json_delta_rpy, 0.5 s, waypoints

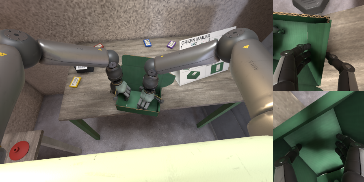R 470 -109 820, -1 0 -100, -77 64 1, 96, tips 0 -58 145, 23 56 147, 0 56 147, -23 56 147. L 520 48 849, -1 -5 -100, 26 96 -6, 38, tips 0 27 144, 23 -29 146, 0 -29 146, -23 -29 147. Base. Head -6 58. Camera 122 -6 1539, 52 -5 -85, -10 -100 0

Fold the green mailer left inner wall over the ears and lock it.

{"right": {"position": {"x": -4.3, "y": -5.1, "z": -13.0}, "rotation": {"roll": -1.4, "pitch": -0.6, "yaw": 0.5}, "grip": 0.64, "thumb": {"thumb_x": 0.0, "thumb_y": 7.3, "thumb_z": 1.0}, "index": {"index_x": 0.0, "index_y": -6.8, "index_z": 1.4}, "middle": {"middle_x": 0.0, "middle_y": -3.8, "middle_z": 1.5}, "ring": {"ring_x": 0.0, "ring_y": -3.0, "ring_z": 0.8}}, "left": {"position": {"x": 3.0, "y": 9.8, "z": -6.6}, "rotation": {"roll": 3.3, "pitch": -0.5, "yaw": 0.2}, "grip": 0.22, "thumb": {"thumb_x": 0.0, "thumb_y": -4.3, "thumb_z": 0.0}, "index": {"index_x": 0.0, "index_y": 5.8, "index_z": -0.4}, "middle": {"middle_x": 0.0, "middle_y": 4.9, "middle_z": 0.0}, "ring": {"ring_x": 0.0, "ring_y": 5.8, "ring_z": -0.4}}, "base": {"forward": 0.1, "left": 0.0, "turn_left": 0.0}, "head": {"pan": -0.2, "tilt": 0.0}}
